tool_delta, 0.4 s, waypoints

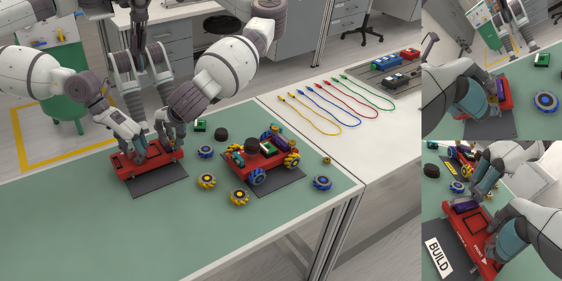R -256 705 782, 0 100 1, 86 0 -51, 28, tips 22 35 152, 33 83 154, 9 84 154. L -128 675 803, -2 100 3, 68 4 -73, 21, tips 22 -36 153, 33 -78 154, 9 -78 154. Base. Camera 780, -1 64 77, 100 1 0

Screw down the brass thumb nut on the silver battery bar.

R499499511501500500504t500496501i500501501m500501500 L501500500502496405513t500506500i500493500m500493500 B500500500
